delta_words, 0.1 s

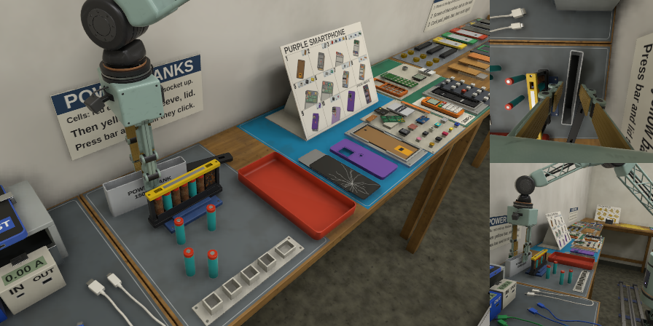R -211 519 625, 0 100 0, -57 0 82, 46. Camera 597, 2 61 79, 100 -3 0

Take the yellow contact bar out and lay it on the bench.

R up 7 open 1
